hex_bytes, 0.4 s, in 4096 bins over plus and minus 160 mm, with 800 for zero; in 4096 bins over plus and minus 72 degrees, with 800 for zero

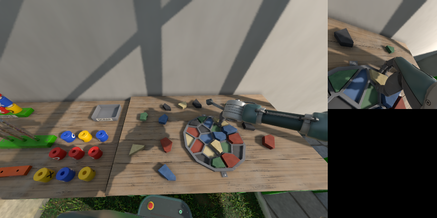R 329 518 372, 1 100 0, 62 0 78, 33, tips 15 22 125, 24 69 125, 6 72 125, -10 42 58, -22 41 52. Base. Camera 549, 0 74 67, 100 0 0

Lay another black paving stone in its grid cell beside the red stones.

8978236AB80280281C80E80079C7FF80387F8018008688018027F08347FA806824800800800
